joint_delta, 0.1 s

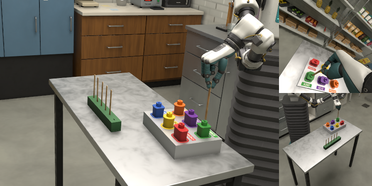R joints 41 -8 82 -43 -99 54, 576 -267 241, 8 -2 -100, 44 -90 5, 0, tips 15 40 124, 17 52 125, 6 45 63, -10 43 56, -22 41 51. Torso joints 459. Base. Camera 1759 -248 641, -91 -20 -36, -24 97 7

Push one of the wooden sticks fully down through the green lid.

R487496497487520510500t501508498i501491497m500500500r500500499l500500501 B500500500
